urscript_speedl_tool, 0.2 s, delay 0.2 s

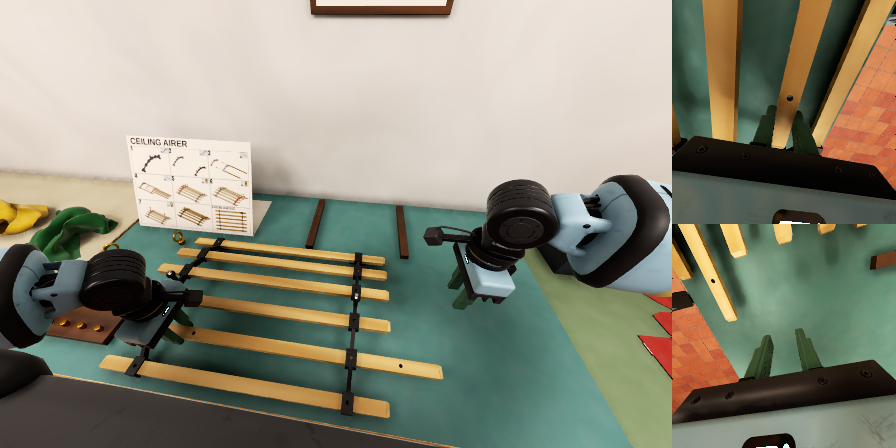R 238 403 221, -1 100 0, 14 0 99, 32. L -337 509 189, 1 100 -1, -14 0 -99, 23. Base. Head 8 44. Camera 561, 0 69 72, 100 0 0

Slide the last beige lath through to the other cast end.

speedl(in_tool([0.000, 0.000, 0.000, 0.00, 0.00, 0.00]), a=5) # right
rq_move(181) # right
speedl(in_tool([-0.009, 0.002, 0.001, 0.00, 0.00, 0.00]), a=5) # left
rq_move(255) # left
set_base([0.000, 0.000, 0.00])
set_head([0.00, 0.00])
